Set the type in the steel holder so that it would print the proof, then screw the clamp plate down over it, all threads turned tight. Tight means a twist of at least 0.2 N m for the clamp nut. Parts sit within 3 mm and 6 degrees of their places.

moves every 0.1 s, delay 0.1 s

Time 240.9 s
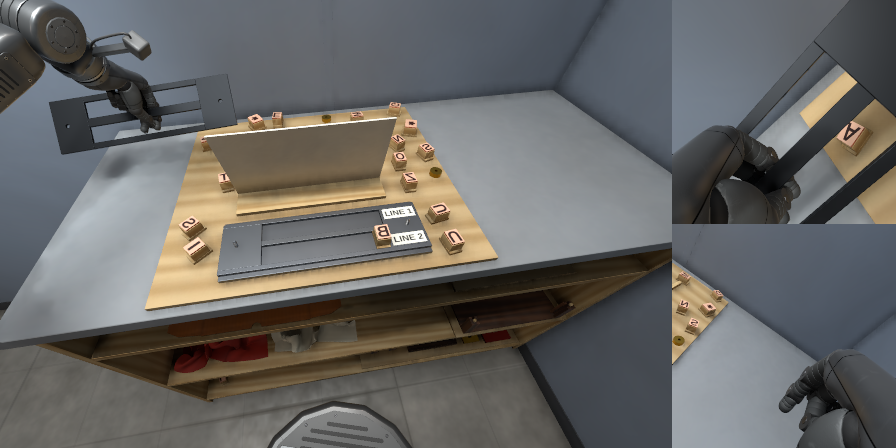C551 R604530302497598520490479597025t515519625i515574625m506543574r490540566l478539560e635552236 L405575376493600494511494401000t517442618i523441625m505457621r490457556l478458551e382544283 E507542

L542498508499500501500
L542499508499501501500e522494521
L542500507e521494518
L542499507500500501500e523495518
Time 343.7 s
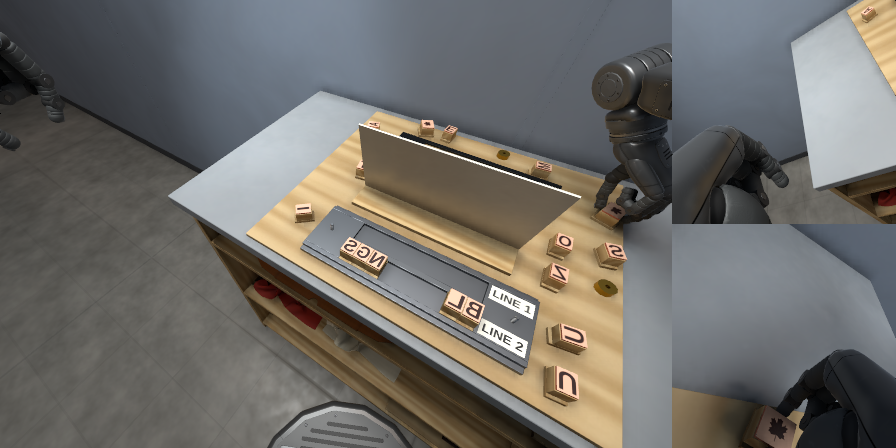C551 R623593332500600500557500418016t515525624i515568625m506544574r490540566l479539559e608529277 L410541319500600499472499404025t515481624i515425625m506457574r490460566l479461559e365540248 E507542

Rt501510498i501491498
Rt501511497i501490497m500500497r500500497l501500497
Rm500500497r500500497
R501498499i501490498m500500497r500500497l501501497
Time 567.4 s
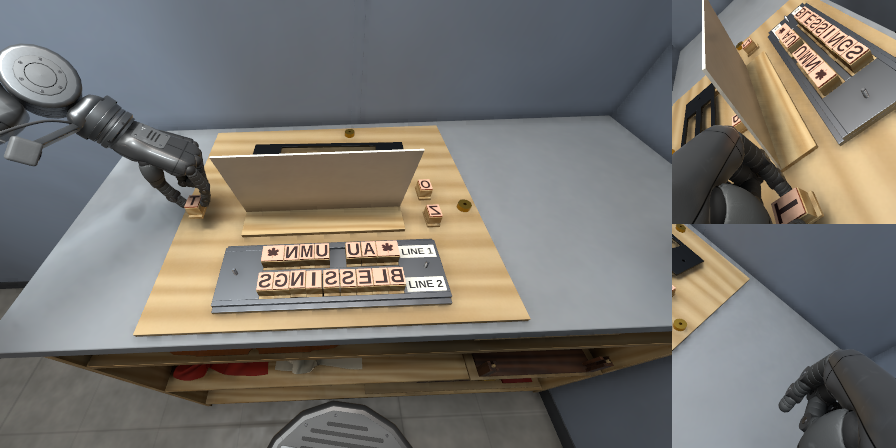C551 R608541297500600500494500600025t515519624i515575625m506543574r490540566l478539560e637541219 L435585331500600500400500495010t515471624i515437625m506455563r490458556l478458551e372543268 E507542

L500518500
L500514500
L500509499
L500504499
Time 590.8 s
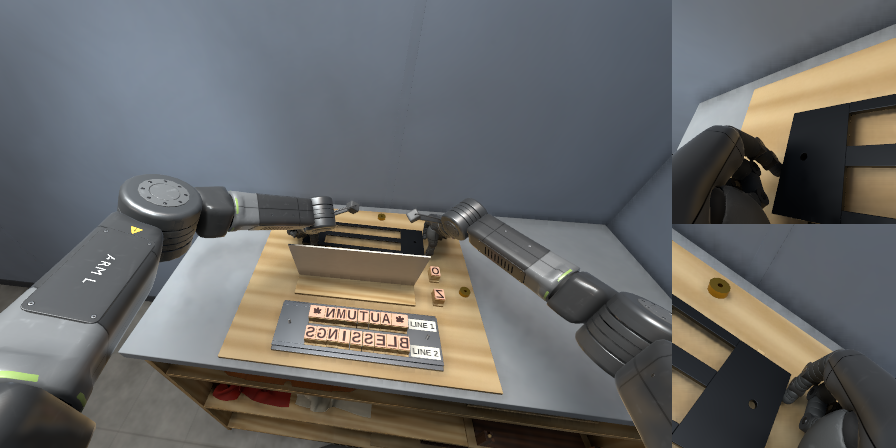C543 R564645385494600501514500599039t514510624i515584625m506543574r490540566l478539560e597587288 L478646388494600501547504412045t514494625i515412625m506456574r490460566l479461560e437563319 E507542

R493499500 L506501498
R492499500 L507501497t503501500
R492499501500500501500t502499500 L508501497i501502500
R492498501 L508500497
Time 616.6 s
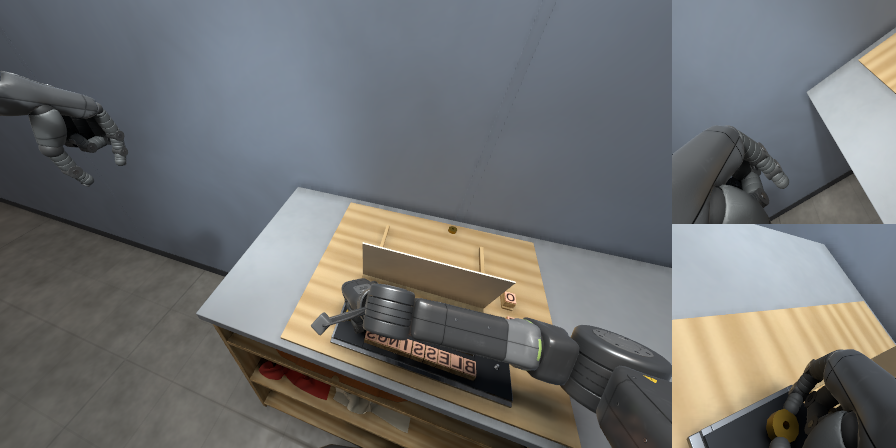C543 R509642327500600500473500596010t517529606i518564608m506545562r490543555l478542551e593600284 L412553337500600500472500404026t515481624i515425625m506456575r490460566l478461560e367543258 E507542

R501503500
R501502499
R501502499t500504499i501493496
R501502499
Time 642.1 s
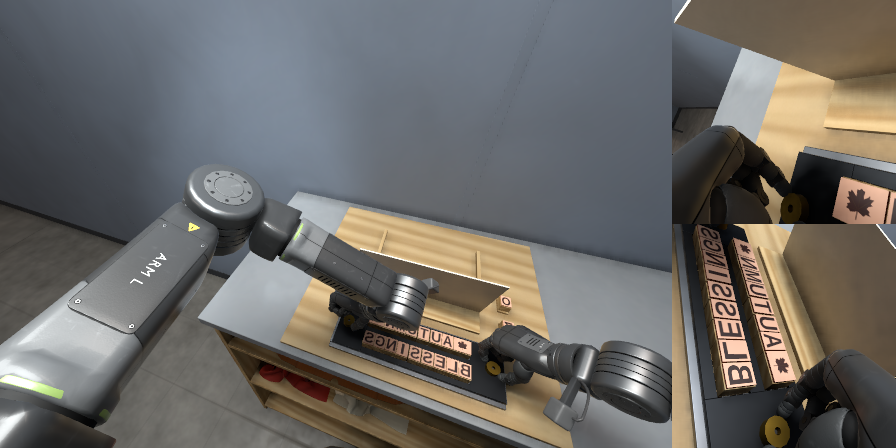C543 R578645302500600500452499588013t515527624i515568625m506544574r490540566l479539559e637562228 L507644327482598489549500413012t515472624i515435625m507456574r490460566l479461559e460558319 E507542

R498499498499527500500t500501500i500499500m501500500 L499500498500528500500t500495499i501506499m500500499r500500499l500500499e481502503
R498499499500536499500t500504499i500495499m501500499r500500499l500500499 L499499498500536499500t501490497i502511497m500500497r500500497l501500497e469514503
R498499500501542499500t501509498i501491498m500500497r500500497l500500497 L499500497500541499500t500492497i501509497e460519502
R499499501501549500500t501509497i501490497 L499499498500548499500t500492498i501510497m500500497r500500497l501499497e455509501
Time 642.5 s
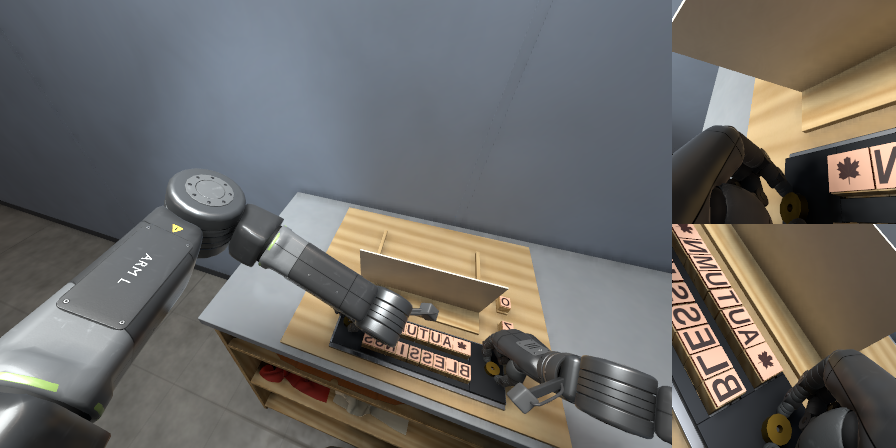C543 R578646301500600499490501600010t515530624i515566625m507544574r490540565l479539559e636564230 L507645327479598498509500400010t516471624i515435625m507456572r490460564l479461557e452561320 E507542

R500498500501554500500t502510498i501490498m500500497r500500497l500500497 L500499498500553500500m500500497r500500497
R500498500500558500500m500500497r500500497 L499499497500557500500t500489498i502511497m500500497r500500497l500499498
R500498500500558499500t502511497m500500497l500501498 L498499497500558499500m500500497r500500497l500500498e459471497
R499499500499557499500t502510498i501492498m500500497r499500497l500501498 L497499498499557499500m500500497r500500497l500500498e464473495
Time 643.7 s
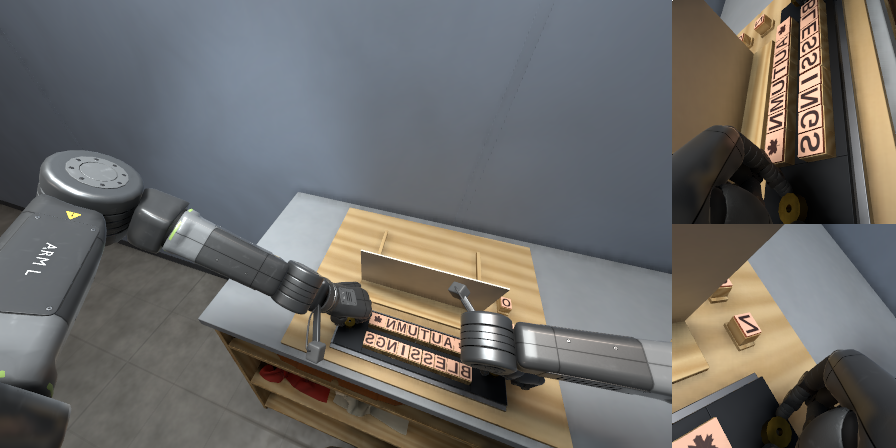C543 R579645301500600500597500526012t515528625i515566625m506544566r490540558l478541553e622578267 L507645326494598519403499474012t515472625i515435626m507456565r491460558l478459552e421552317 E507542

R500499498500441500500t499498499i501502500e526473457 L502498502501441500500t501503500i500498500e526541503
R501499499500439501500 L502498502501439500500t501504500i500497500
R500499499500439501500 L502498502501439500500i500497500m500500501e547531502
R499499499500439500500t500498500i499500500m500500503r500500502l501499502 L500499501500440500500t500501500i500498500m500500505r500500503l501502502
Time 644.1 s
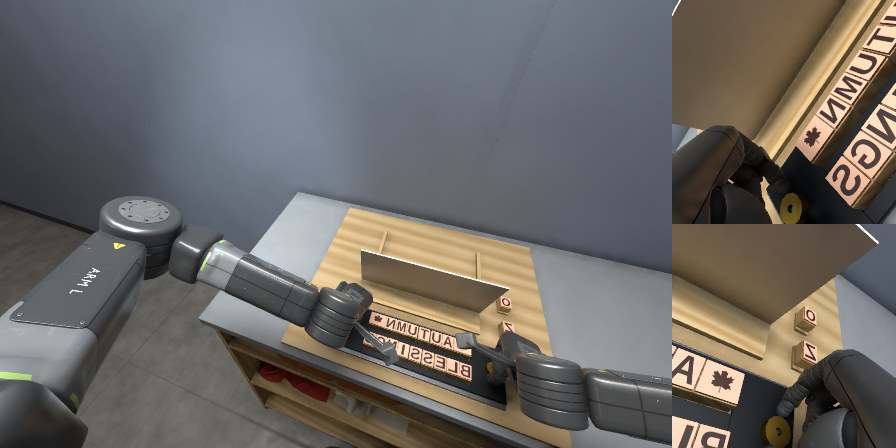C543 R579646302500600500547501588015t515526624i516568625m506544567r490540558l478541553e632568252 L507645327482598509454500411017t515475625i515431626m507456565r491460558l478459552e428570317 E507542

R498498499501444500500 L499499501500445501500m499500506r500500504l501502503e545519498
R498498499501454501500t500498501m500500504r500501503l501498503 L498499500501454501500m499500506r500501503l501502503
R498498500501463501500i500501501r500501503l501499503 L499498501501463501500m500500502r500500502l500500504e528511496
R499498501501467501500t500501500i499500500m500500505r500500505l500499504 L499500501500467500500t500497500i500504500m500500503r499499504l500500504e524503498
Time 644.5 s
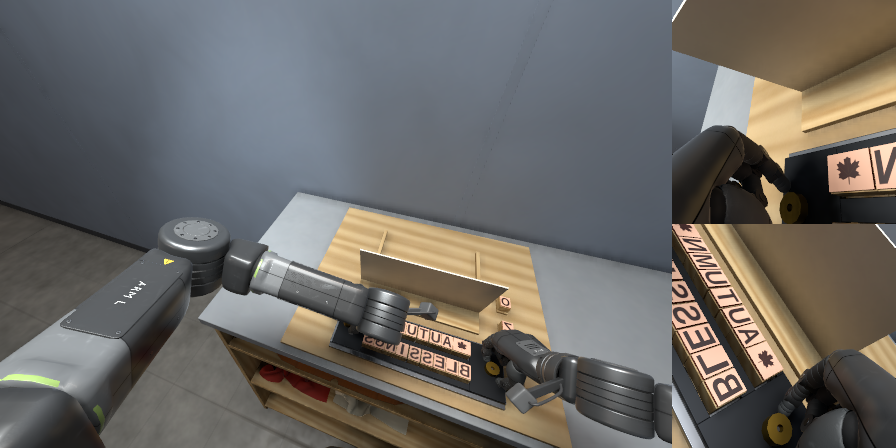C543 R578646301500600499471501596017t515524624i516569625m506543571r490540562l479539556e637560233 L507645327480598494529500404018t515476625i515430626m506457572r491461562l479461556e447580316 E507542

R499497501501477501500t500505500i499496500 L499499501500477500500i500503499e519495500
R499498501501488500500t500503499i500497499m500500502 L499498500500488501500t500493499i501507499m500500501r500499501l500500501e513493501
R499499499500501500500t501507499i501493499m500500499r500500499l501500499 L499499499500502501500t500497500i500504500m500500501r500500501l500500501e506488503
R498499499500513500500t500499500i500499500m499500500r500500501l501500500 L499500499500514500500t500497499i500503499e498485505
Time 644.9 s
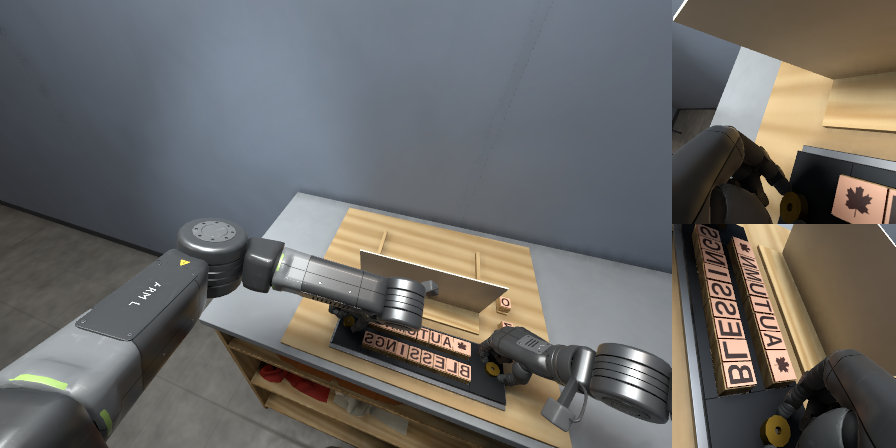C543 R578646302500600500451500587013t515527624i515567625m506543574r490540566l478539559e637558231 L507645327482598489549500413012t516472624i516434625m506457573r490460565l479461559e451579316 E507542

R498499499500526500500t500503500i500497500r501500500 L499499499500526499500t500493498i500507498m500500498r500500498l500499498
R498499499500536499500t501507498i501492498m500500498r500501498l500500498e499513506 L499499498500535499500t500490497i501510497m500500497r500500497l501500497
R499499500500542500500t501510497i501489497m501500497r500500497 L499498498500542500500t500494499i501506499m500500497r500500497l501499497e475486504
R499499500500548500500m501500497r500500497l501500497 L499499498500548500500t499498500i501503500m500500497r500500497l501499498
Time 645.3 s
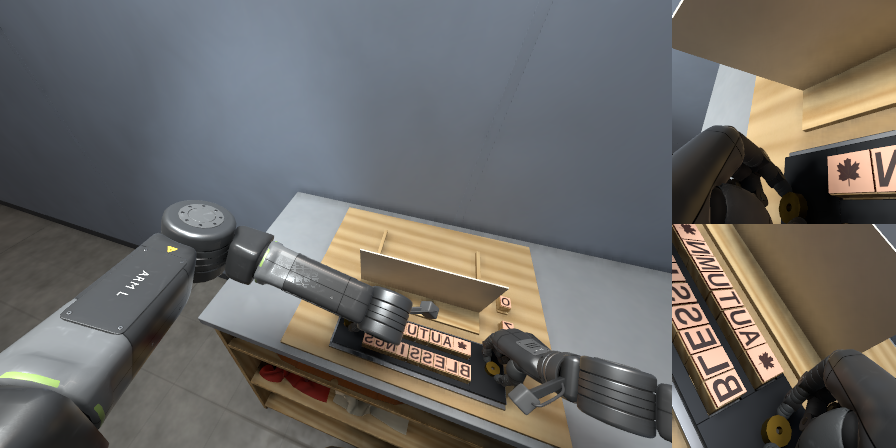C543 R578646301500600500489500599010t515530624i516565625m506543572r490541564l479539558e637561233 L507645327479598497511499401009t516470624i515435625m506457571r490460563l479461557e447572319 E507542

R500498500500554500500t501509498i501489497m500500497r500500497l501501497 L499499498500553500500t499497499i501504499m500500497r500500497l500500498e463478502
R500498500500557499500m500500497r500500497 L499499498500556499500t499495499i501505499m500500497r500500497l500500498e460472500
R500499499500558499500i502491498m500500497r500500497l500500498 L498499498500557499500t499494498i501506498m500500497r500499497l500500498
R500499499500558499500i501491498m500500497r500500497l500500498e475528549 L498499498500558499500t499492498i501507498m500500497l500499498e464468496
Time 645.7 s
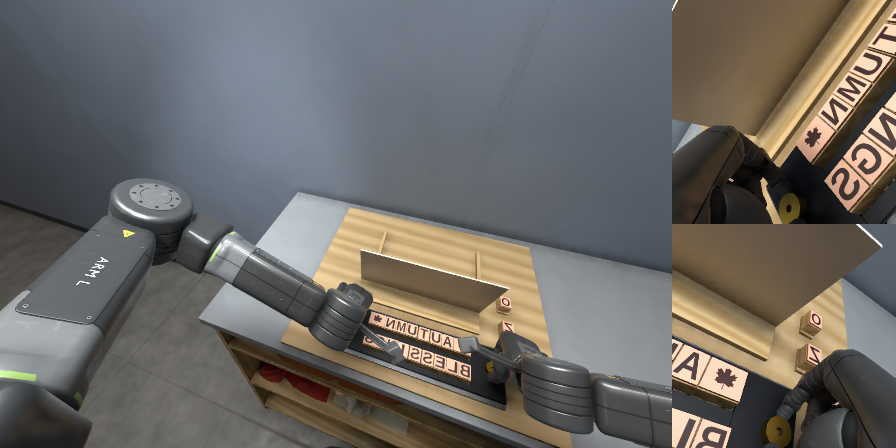C543 R578646302499600501568500573009t514529624i516564625m507543568r490540560l479540554e631574253 L507646327484598514432499426010t516471624i516436625m507457567r490460559l479460554e429561319 E507542

R500499499499557499500 L497499498500557499500t499491498i501507498m500500497r500499498l500499498
R500498499499556499500t503510498m500500497r500501498l500501498e475522534 L497499498499556500500i501508498r500499498l500499498e489464497
R500499498499550499500t502508498i501493498e480506531 L498499499499549500500t500493498i501506498e504465499
R500499498499517499500t501503499i501497499m499500500r499500500l500500501e493490518 L500498500500517499500t500498499i500503499r500500501l500500501
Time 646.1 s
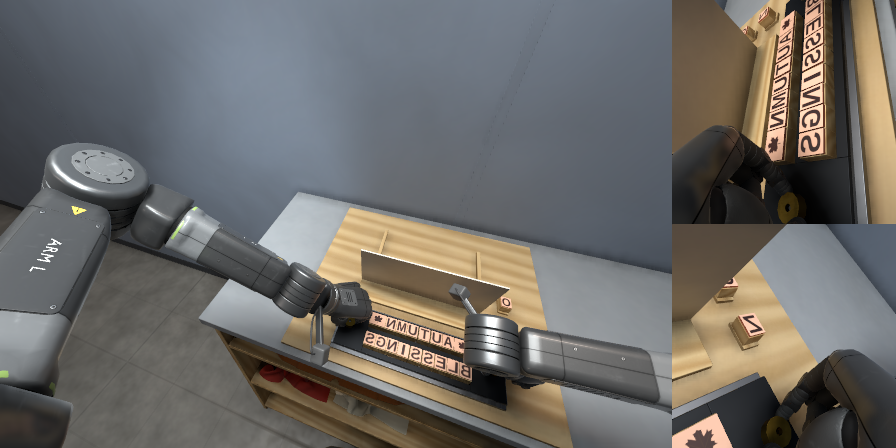C543 R579646301500600501600500505009t515530624i515564625m507543565r491541557l479541552e621582267 L507646326497598521400498494009t516470624i516435625m507457564r490458557l478459552e424547317 E507542

R500499499500480500500t499499500i500501500m500500502r500499501 L501498500500481498500t500501500i501500500m500500501
R500499499500457500500t499499500 L501499499500457499500t500501500i500498500e485549496
R500499499500448500500t499499500i500502500 L501499500500447500500t501501500i500497500
R500499499500442500500t499498500i500502500e525474462 L502498502501441500500e524542502
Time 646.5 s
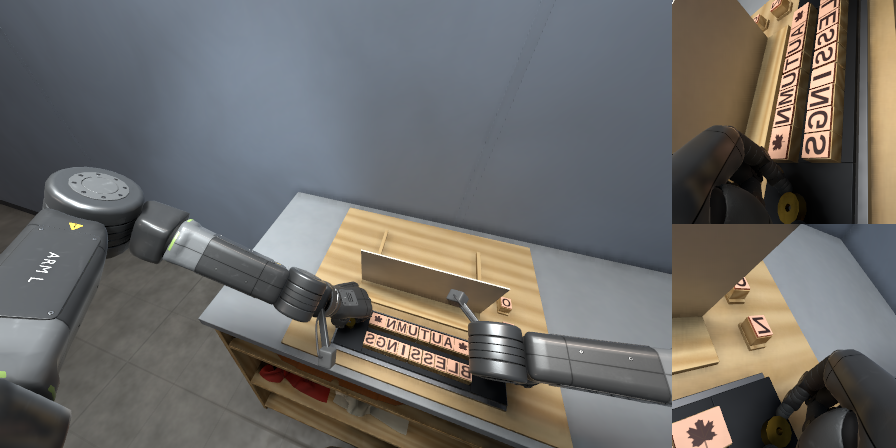C543 R579646301500600500592500540013t515527624i515566625m507543566r490540558l478540553e624577265 L507646326491598518408499460012t516472624i516434625m507457565r490459558l478459553e420558316 E507542

R500498500500440500500 L502499503501440500500
R499498500500439500500t500498500m500500502r500500502l500500501 L501499503501440500500t500501500m500500501e546532502
R499499499501439501500t501498500i500501500m500500505l500499504 L500499501500440501500t499502500i499499500m500500504r500500502l501501502e551523501
R499498499501444501500i500501500m500500505r500501504 L500499501500444501500
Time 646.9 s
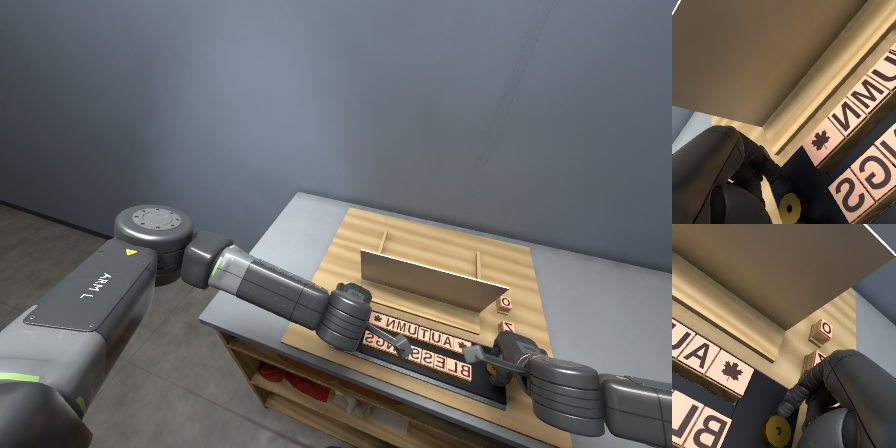C543 R578646302501600499531501595015t514526624i515568625m507543568r491540559l478540554e634566248 L507645327481598506469500405014t516474624i516433625m507457566r490459558l478459553e431574317 E507542

R499498499501453501500i500501500m500500502r500500504l501499504 L499499500501453501500m500500503r500501503l500501502e537518496
R498498500501462501500m499500502r499501503 L498500501501462501500i500499500m500500502r500501504l500501502
R498498501500466501500i499499500m499500503r499500504l500500502 L498499501500467501500i500498501m500500505r500501505l500501504e525506497
R499498501500475501500t500504500i499496500 L499500501500475500500t500496501i500502501e520496500
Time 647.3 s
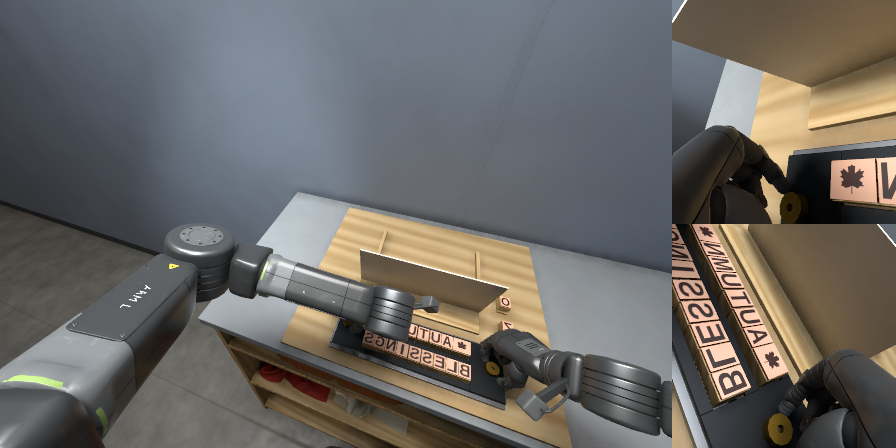C543 R578646301500600499462501593017t515525624i515569625m506543573r490540564l479539559e637559232 L507645327481598492538500408016t516475624i515431625m507457571r491460564l478461557e448582316 E507542

R500498501501485500500i500495500l500500501 L499499501500485500500e513491502
R499499499501499500500 L499499500500499500500i500505500e506487504
R499499499500511500500i501497499r500500499 L499499499500512500500t500495499i501506499e498485505
R499500499499524500500t501505499i501493498m500501498r500500498l501501498 L499499498500525500500t500491497i501509497m500500497r499499498l500499498
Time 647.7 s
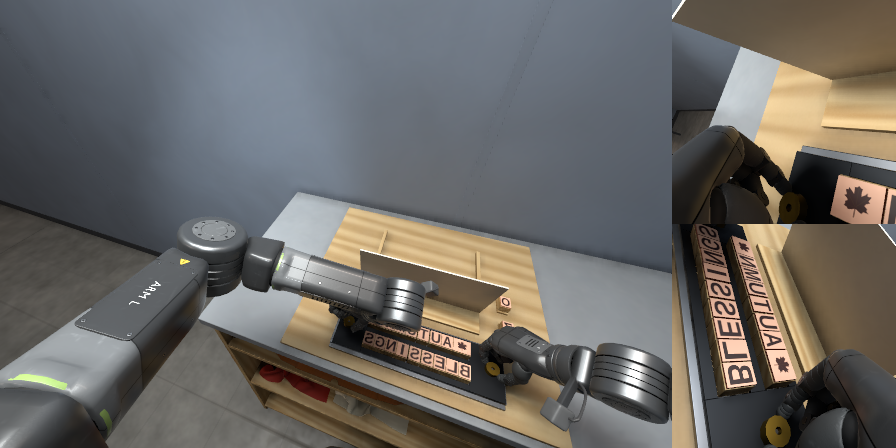C543 R578645301500600500454500589012t515528624i515566626m506543574r490540566l478539560e637558231 L507645327482598490546500411012t516472625i515433626m507457574r491460566l478461559e451578316 E507542

R499499499500534499500t501509498i501489497m500500497r500500497e498513504 L499499498500534500500r500500497l501499497
R499499500501540499500m500500497r500500497l501500497 L499499498500540500500i501508498m500500497r500500497e476487504
R499499499501548500500t501510497i501489497m500500497r500500497l501500497 L499498498500547500500t499490498i501510498m500500497r500500497l501499498
R499498500501554500500t502509498m500500497r500500497 L499498498500553500500t500489497m500500497r500500497l500500498
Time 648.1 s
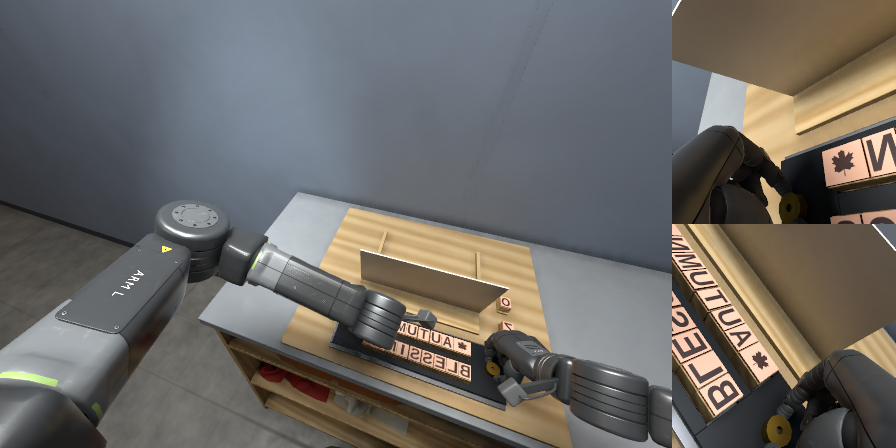C543 R578646302500600500501500600010t514529624i515564625m506543571r490540563l479539557e637563234 L507646327479598500499500400010t516471624i515435625m507457571r490460562l479460556e445572319 E507542

R499498500500557500500m500500497r500500497l500500498 L499498498500556499500i502511497m500500497r500500497l500500498e459472501
R499499499500558500500m500500497r500500497l500500498e479529553 L498499498500557499500i502510497m500500497r500500497l500500498
R500499499499558499500m500500497l500500498e475525553 L498498498500558499500t499491498i501508498m500500497l500499498
R500498499499557499500m500500497r500501497l500501498 L497498498500558499500m500500497r500499498l500499498
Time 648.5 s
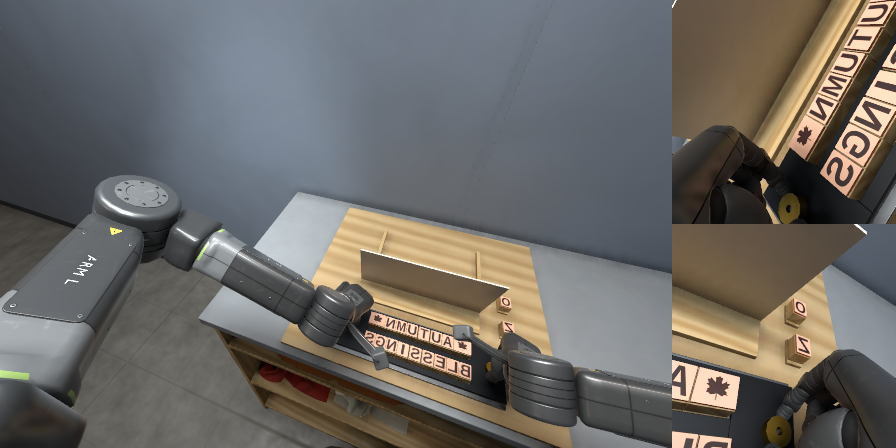C543 R578646302499600501573500569010t514529624i515564625m506544567r490540560l479540554e631574251 L507646327485598515428499431010t516471624i516435625m507457567r490460559l479460553e430562319 E507542

R499498499499555499500e475523535 L497499498499555500500t499489497i501509497l500499498
R499499499499553499500t503510497m500501498l500501498e479509533 L497499498499553500500t499490497m500499498r500499498e505460499
R499498499499538499500e486497526 L499498500500538499500t499491498i501509498r499499499l500499499
R499498499499517499500m500501498r500501499l500501499 L500497501500517498500t500491498i502510498r499499499
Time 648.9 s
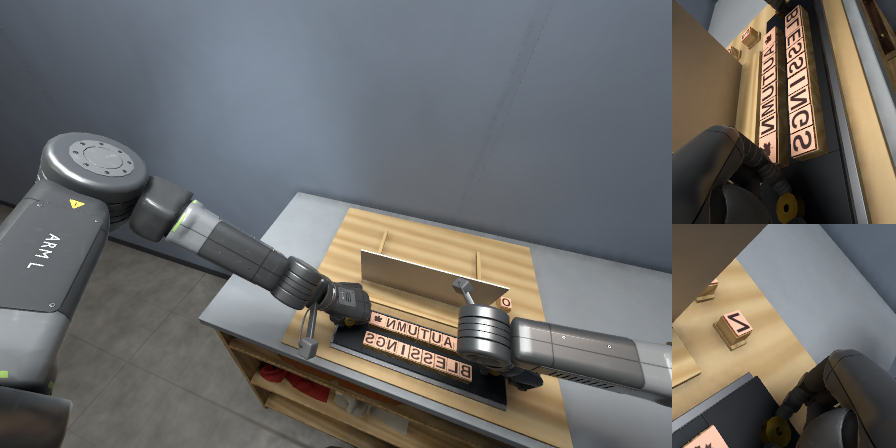C543 R579646301500600501600500500010t515529624i515564625m506544564r490541557l478541552e621582267 L507646326499598521400499500010t516470624i515435625m507456564r490459557l478459551e424547317 E507542

R499498499500504500500 Lt500489497r499498499
Lt499490497
R500498499r500502499 Lt498493498i500506498m500499499
R500498499500495500500t501507499i501494499r500501499 L501499500500494500500t499496499i500503499m500499500
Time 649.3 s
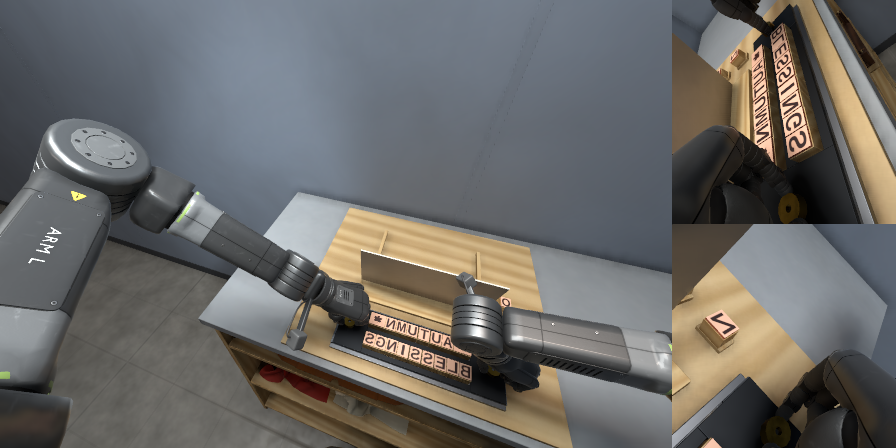C543 R579646301500600500600500492011t515529624i515564625m506545562r490542556l478542551e620581270 L507646326501598521400500507011t516471624i516436625m507455563r489457556l478458551e427544318 E507542

R499499499500478500500t500502500i500499500r500499500 L501499499500478500500t500499500i500501500m500500501r500501500
R499499499500461500500t500499500i500501500 L501499500500461500500t500499500i500499500m500501501e473552495
R499499499500450500500i500501500e520479479 L500499501500449500500t501500500i500498500m500501500
R500499499500445500500t499498500i500501500 L501499501501444500500t501501500i501498500
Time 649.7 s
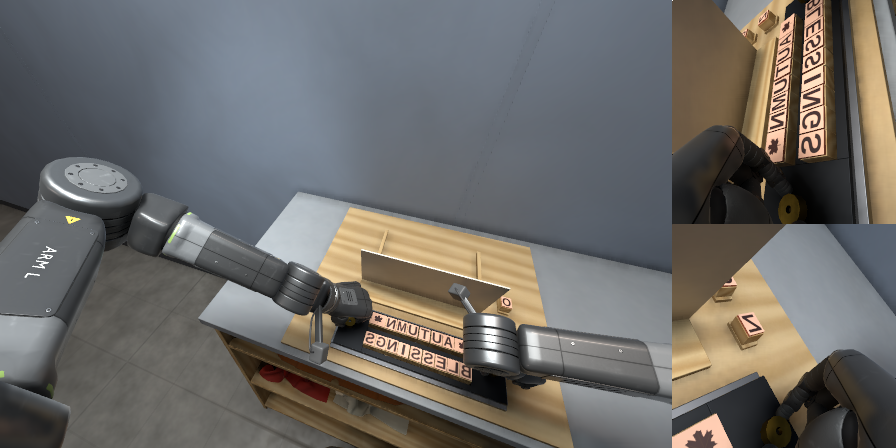C543 R579645301500600500596500529013t516528624i515566625m506545562r490541556l478542551e623578267 L507645326493598519405499470012t516472625i515435625m507456564r490458556l478458551e420554316 E507542

R500499500500441500500i500501500 L502498502501441500500t500503500i500497500e528542501
R500500499500440500500t500498500m500500501r500500501 L501500501501440500500t500503500e540534503
R499499499500440500500i500502500m500499505r500499504l500499501 L501499501501439500500e549528502
R499499499500441501500t500498500m500498507l501498505 L500499500501440501500m500500504r500500503l500501501e550524500
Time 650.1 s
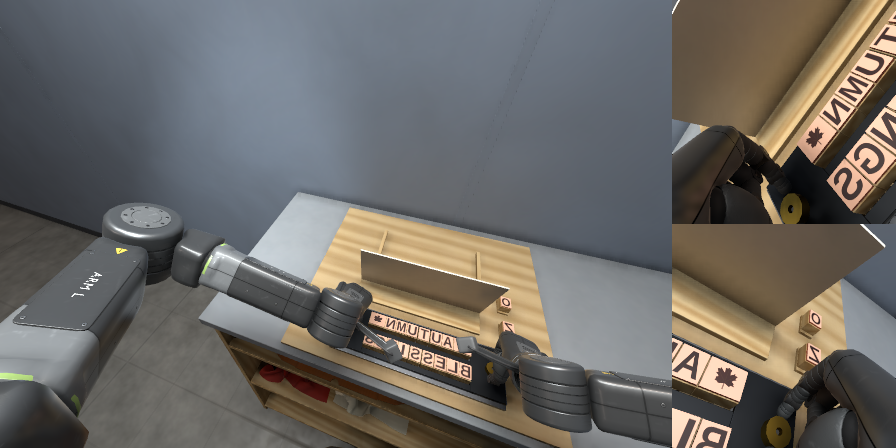C543 R579646302500600499542500591016t515526624i515567625m506545563r490541557l478542551e633568251 L507645327482598508458499409017t516475625i515431625m507456563r490458556l478458551e428572317 E507542

R499499499501448501500t500499500m500499506 L499499500501448501500t499500500m500500506r500501504l501502505
R499499499501458501500i500501500m500500505r500500502 L498500501500458501500m499501507r500501507l500501503e532518495
R499499500500465501500m500500502r500500502l500500502 L498500501500464501500t499500500i500499500m499500506l501502505e526512495
R499499501500469501500t500503500i500496500m500500504r500500505l500499504 L498499501500469501500t500496500i500503500m499500505r500501505l501501505e524501498
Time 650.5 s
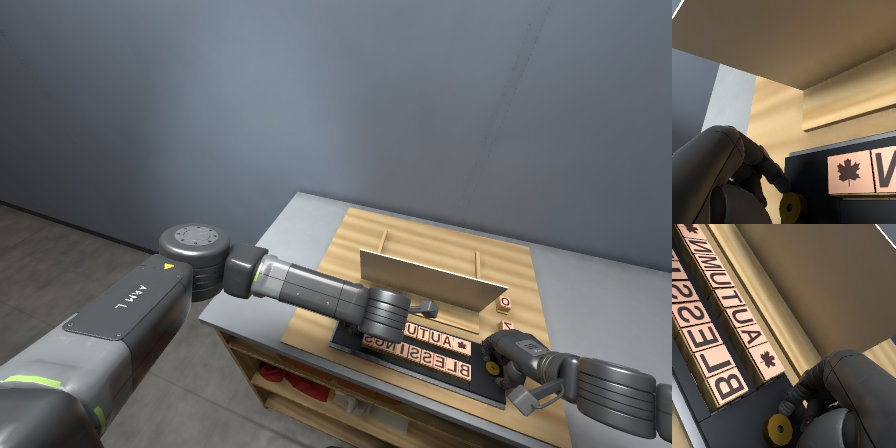C543 R578646301500600500475500597017t515525624i515570625m506543571r490540561l479540556e637560234 L507645327480598494526499403017t515476625i515431625m506457570r490459562l478460555e444581316 E507542

R500498501501478500500t500502500i500497500 L499500500500479500500t500495500i500504500e518496500
R500499500501490500500t501507499i501493499m500501501r500500501l501500501 L499499500500490500500i500504500m500500502r500500502e510490503
R499499499500504500500t500501500i500497500m500501501r500500501l500500501 L499499499500504500500t500496499e503487504
R499499499499516500500i500498500 L499498499501517500500t500493498i500506498m500500498r500500499l500500499e495485505
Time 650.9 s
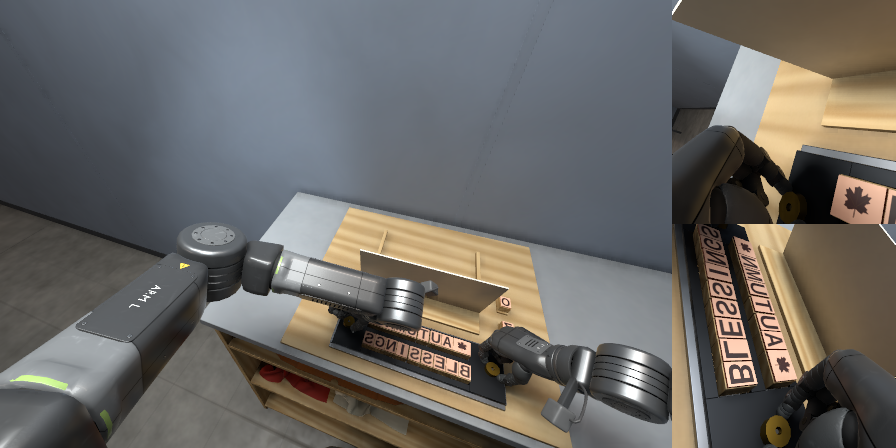C543 R578646302500600500452500588011t515528624i515566625m506543573r490540565l479539559e637558231 L507645327482598489549500413012t515472625i516434625m506457574r490460566l479461559e451581316 E507542

R498499499499528500500t500504499i500493498m500500499r499500500l500500499e499510501 L499499499500529500500t501489497i501510497m500500497r500500497l500500497
R499500499500537499500t501509498i501489497m500500497r500500497l501500497 L499499498500536500500m500500497
R499499499501544499500t501510498i501489497 L499499498500543500500t499489497i501509498m500500497r500500497l501499497
R500499500501550500500t501509498i502488497m500500497r500500497l501501497e493522530 L499499498500549500500m500500497r500500497
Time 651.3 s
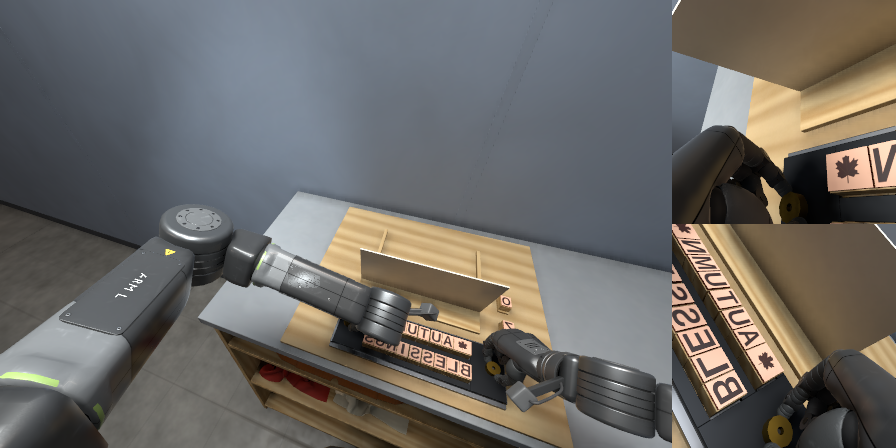C543 R578645301500600499492501600010t515530624i515565625m506544572r490540564l479539558e637561233 L507645327479598498509500400009t516470624i515436625m506457571r490460563l479461557e446574318 E507542

R500499500500555500500m500500497r500500497 L499499498500554500500m500500497l501499498
R500499500500557500500t501507498i501491498m500500497l501501498 L498499498500557499500m500500497r500500497l500500498
R500499499500557499500t502509498i501490498m500500497r500500497l500500498e478528552 L498499498500557499500e458472496
R500499499499557499500i501490497m500500497l500500498 L498499498500557499500t499491498i501508498m500500497r500499497l500500498
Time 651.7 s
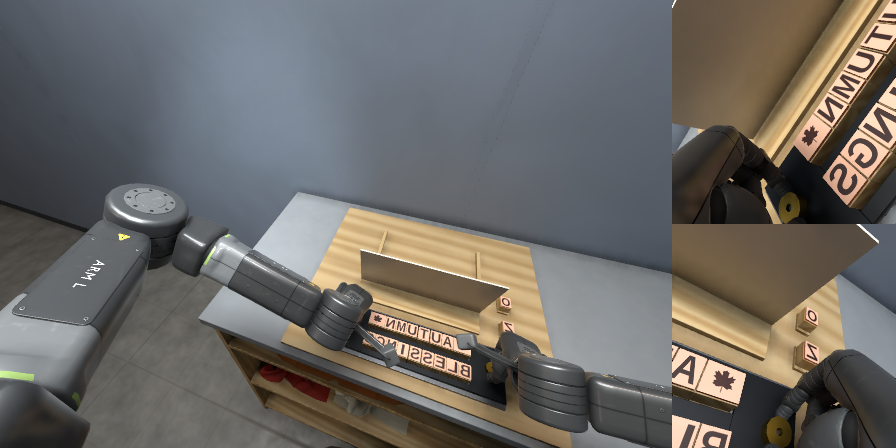C543 R578646302499600501571500571010t514529624i516564625m507544567r490540560l479540554e630575253 L507646327484598515430500429009t516470624i515436625m506456567r490460559l479460554e427563318 E507542

R500499499499557499500t502508498i501491497m500500497r500501497l500500498e473524542 L498499499499557500500i501507498m500500497l500499498e479460497
R499499498499555499500t502506498i501493498m500500497l500501498e476519534 L497499498499555500500t499492498r500499498
R499499498499544499500t501504499i500496499m500500499e482502530 L498499499499545499500t500494499i501505499e506464500
R500499499499510500500t500501500i500498500m500500501r500499501l500500501 L500499499500510499500t500499500i500502500m500500501r500500501l500501501
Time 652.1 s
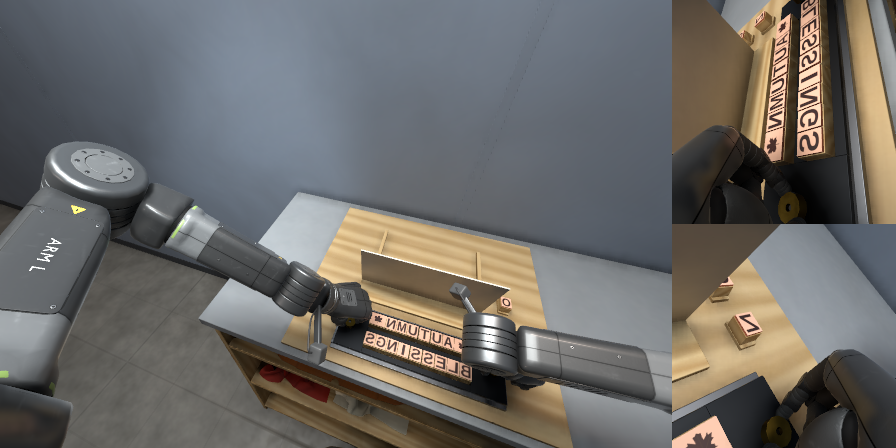C543 R579646301500600501600500504010t515529624i516564625m507544564r490541557l479541552e621582267 L507646326498598521400499496009t515470624i515435625m506456564r490459557l478459552e424547317 E507542

R500498499500476500500t499499500i500499500m500500502e509481497 L501499500500475499500t500501500i500499500e481538495
R499499499500455500500t500499500i500501500 L501499500500454499500t500500499
R499499499500446500500t499498500i500502500 L501499501500445500500t501501500i500498500e509547499
R500499500500441500500t500498500 L502498502501441500500t501502500i500498500
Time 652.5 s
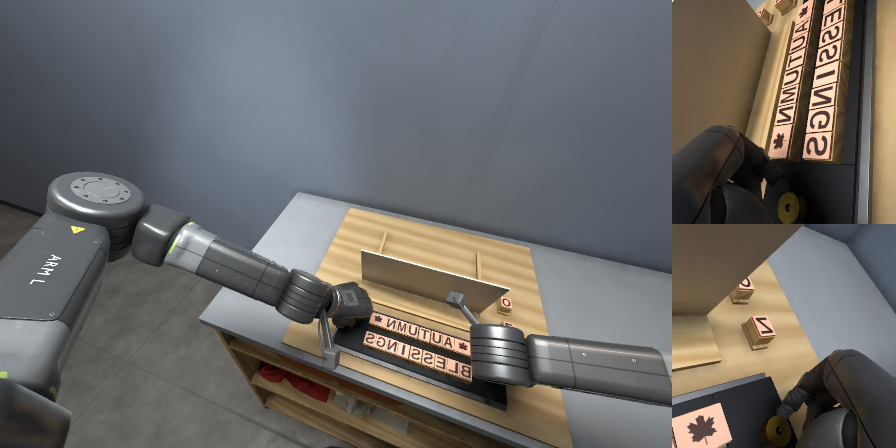C543 R579646301500600500590500543013t515527624i515566626m507544566r491540559l479540553e625576265 L507646326491598518410499457012t515472624i515433625m506456565r490459558l478460553e420560316 E507542

R500499500500439500500t500498500i501502500 L502498502501439500500i500498500e541535503
R500499499500440500500 L501499502501439500500t500503500i500499500m500500502r500501501l501500501
R499499499500440501500 L500499502501439500500i500499500m500500505r500501504l501501502e550524500
R499499499501445501500 L499499501501444500500m500500506l501502503
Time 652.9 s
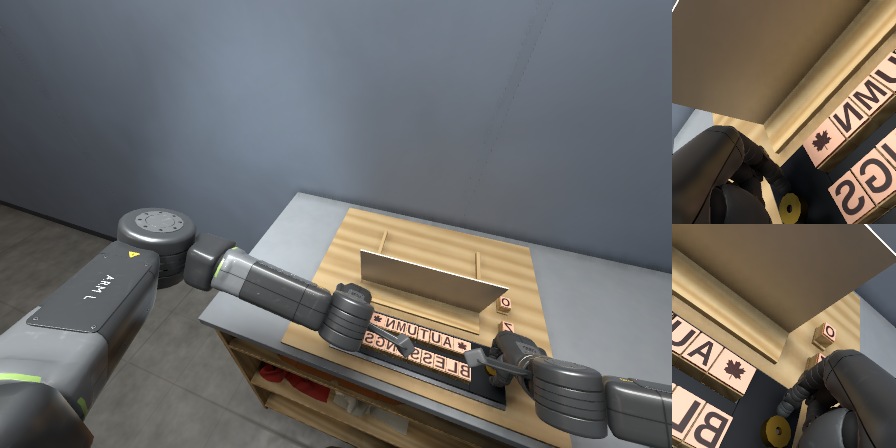C543 R578646302501600499527501596016t515525624i516568626m507544566r491540559l479540553e634566247 L507646327480598504473499404016t515475624i515431625m506457566r490460559l479460553e432575317 E507542

R498499499501456501500 L499498501501455501500m500500505r500500504e535516496
R499499500500464501500 L498499501500463501500m500501503r500499503l500500502
R499499501500468501500t500502501i499498500m499500508r500500508l500499506 L498499501500468501500t500497500i500502500m500500503r500500504l500499504e524503498
R499499501501477501500t500501500 L499500500500477500500t500495500i500505500e519495501
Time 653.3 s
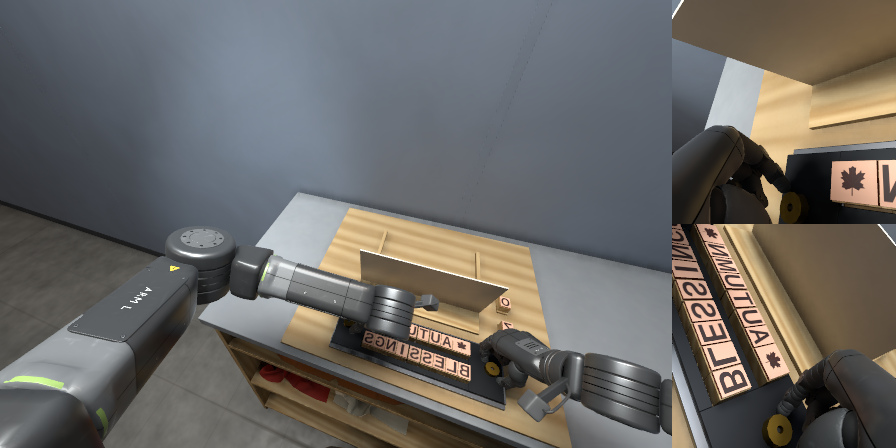C543 R578646301500600499466501594016t515525624i516569626m507544566r491540559l479540553e637560233 L507646327481598492535499406017t515476624i515430625m506457572r490460564l479461557e446582316 E507542

R499499500501487500500t501506499i500494499m500500505r499501504l500500504 L500499501501487500500m500499502e513489503
R499499499500501500500t501511497i501489497m500500498r499501498l501501498 L499499500501501500500t500497499m500499501e504487504
R499499499500514500500t501512497i501488497r500500497 L499498499500514500500t500493498i501506498m500500498r500499498l500500498e497487504
R499499499499526499500t501510498m500500497r500500497 L499499499500527500500t501489497i502511497m500500497r500500497
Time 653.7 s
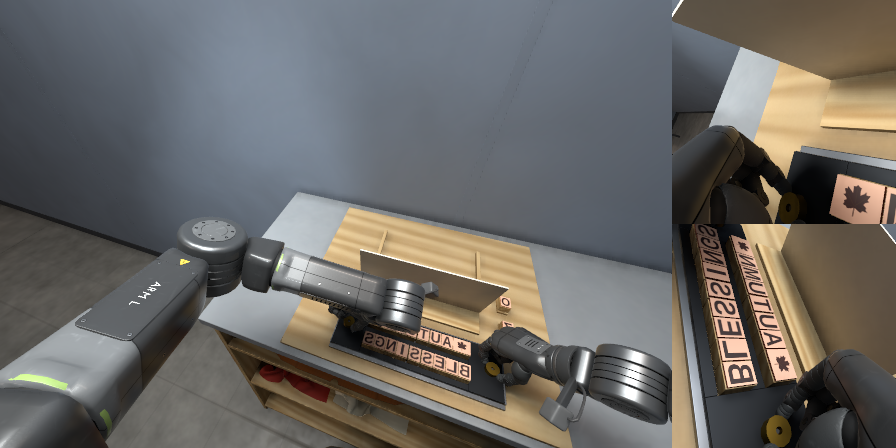C543 R578646302499600500455500589011t515529624i515565625m506543571r490540564l479540557e637559231 L507646327482598491545500411012t516472624i515434626m506457574r490460566l479461560e451579316 E507542

R499499499500535499500m500500497r500500497l500500498e498513506 L499499498500535500500m500500497r500500497l501500497
R499499500501542500500m500500497l500500498 L499498498500541500500t500489497m500500497r500500497
R499499500501549500500i502490497m500500497r500500497l500500498 L499499498500548500500m500500497r500500497l501499498
R500499500500554500500m500500497l500501498 L499499498500554500500m500500497r500500497l500500498
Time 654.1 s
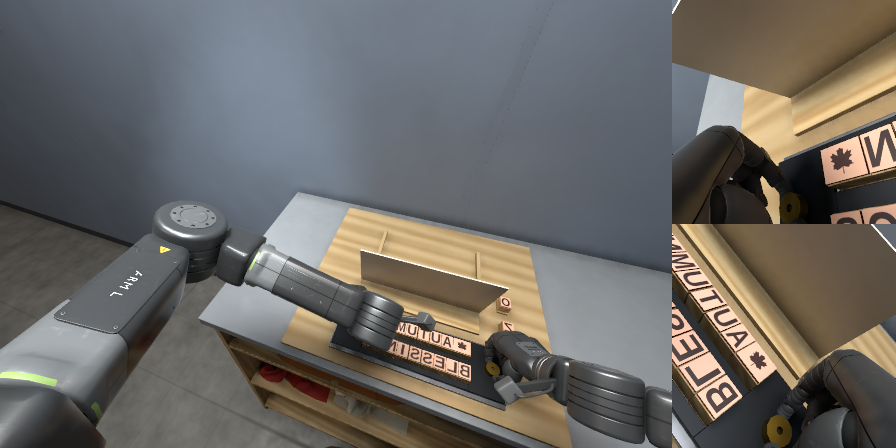C543 R578646302500600500505500600010t515529624i515565625m506544568r490540561l479540555e636563235 L507646327479598501495500400010t516471624i516435625m507456570r490460562l479461556e444573319 E507542

R499499500500557500500m500500497r500501497l500501498 L498498498500557499500m500500497r500500497l500500498e456473500
R499499500500558500500e478529553 L498498498500557499500
R499499499499557499500m500501498r500501498l500501498 L498499498500557500500m500500497r500499497l500499498
R499498500499557499500e473525544 L498499498499557500500e476464496
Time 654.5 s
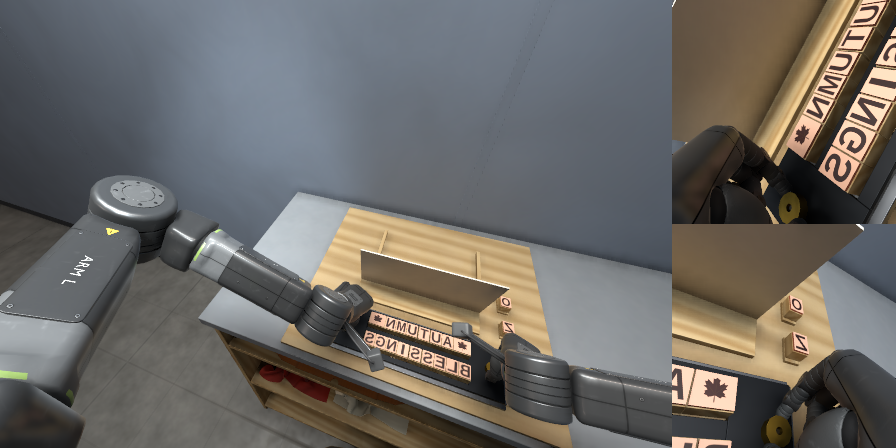C543 R579646302499600501575500566010t515529624i516565625m506544564r490541557l478541552e631574252 L507646327485598516425500434010t516471624i516435625m507456567r491460559l479460554e428562319 E507542

R499499499499555499500e476520535 L497499498499555500500e489462497
R499499499499549499500t501508498i501492498r500501499e480504533 L497498499499549499500t500492498i501508498m500499499l500500499e504463499
R499498499499517499500t500503499i500497499r500501500 L500498499499517498500t500497499i500503499m500499500
R500498500499480500500t500499500i500501500r500500501e506483500 L502498500500479499500t500501500i500499500m500500501r500500501l500500501e483534495
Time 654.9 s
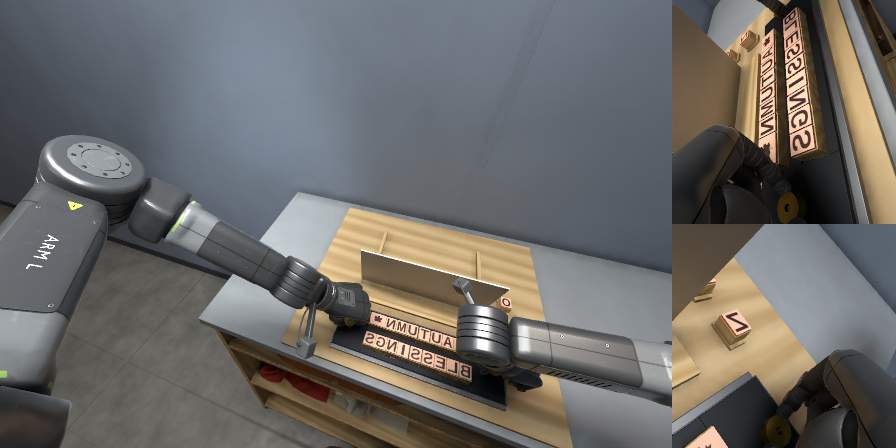C543 R579646301500600501600500501011t515529624i516565625m506545563r490542556l478542551e621582267 L507646326499598521400499499010t517471624i516435625m507456564r491459557l479459552e423548317 E507542

R500499499500455500500r500499501 L501499500500455500500t499501500l500500501
R500499498500446500500t500498500i500502500 L501498501501445500500t500501500i500497500e505550498
R500499498500442500500t500498500i500503500 L501499502501441500500t500502500
R500499500500440500500t500498500e526471450 L502499502501440500500e539535503
